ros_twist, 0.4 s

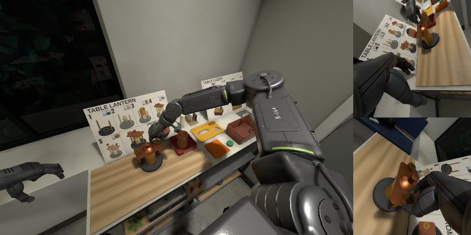R 488 -137 137, 0 -3 -100, 31 95 -3, 11, tips 14 24 104, 13 57 105, 6 36 57, -8 34 51, -17 33 46. L 439 235 206, 0 -1 -100, -52 85 0, 60, tips 13 -3 105, 20 -76 105, 5 -76 105, -9 -34 55, -18 -33 50. Base. Camera 126 -40 591, 67 -37 -64, -49 -87 0

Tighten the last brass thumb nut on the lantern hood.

right_twist: {linear: {x: -0.004, y: 0.002, z: -0.003}, angular: {x: 0.00, y: 0.01, z: -1.40}}
right_gripper: {position: 0.000}
right_thumb: {thumb_x: 0.000, thumb_y: 0.000, thumb_z: 0.000}
right_index: {index_x: 0.000, index_y: 0.000, index_z: 0.000}
right_middle: {middle_x: 0.000, middle_y: 0.000, middle_z: -0.006}
right_ring: {ring_x: -0.001, ring_y: 0.000, ring_z: -0.007}
right_little: {little_x: -0.001, little_y: 0.000, little_z: -0.006}
left_twist: {linear: {x: 0.001, y: 0.001, z: -0.001}, angular: {x: 0.00, y: 0.00, z: 0.00}}
left_gripper: {position: 0.061}
left_thumb: {thumb_x: 0.000, thumb_y: 0.000, thumb_z: 0.000}
left_index: {index_x: 0.000, index_y: 0.000, index_z: 0.000}
left_middle: {middle_x: 0.000, middle_y: 0.000, middle_z: 0.000}
left_ring: {ring_x: 0.000, ring_y: 0.000, ring_z: 0.000}
left_little: {little_x: 0.000, little_y: 0.000, little_z: 0.000}
cmd_vel: {linear: {x: 0.000, y: 0.000}, angular: {z: 0.000}}
